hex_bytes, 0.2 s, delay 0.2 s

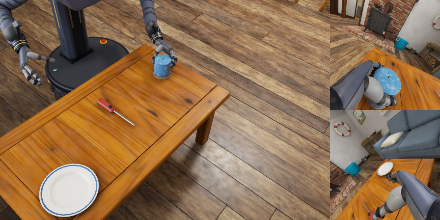R -454 891 985, 90 39 -19, -25 12 -96, 96, tips 15 -12 123, 21 106 124, 4 106 125, -13 107 122, -28 104 102. L 40 1054 1248, -19 47 -86, -98 0 22, 81, tips 17 2 124, 22 -93 125, 4 -95 125, -13 -92 121, -28 -91 109. Camera 1124, 4 75 66, 100 -5 0

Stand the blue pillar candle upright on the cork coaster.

8008008008008008000008008008008008008008008008008008008008008008008847FC6168008008000007F98707EB80977D7F27FF7968017FF77C8017FD7937CE
